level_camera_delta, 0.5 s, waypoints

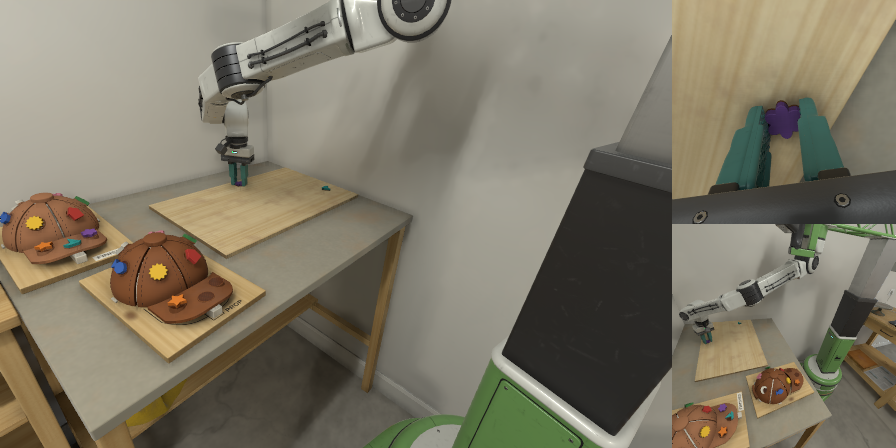R -292 427 1063, 0 100 0, -99 0 11, 26. Base. Camera 1304, 4 47 88, 100 -8 0

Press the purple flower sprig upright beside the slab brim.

R505486467500500500474 B500500500
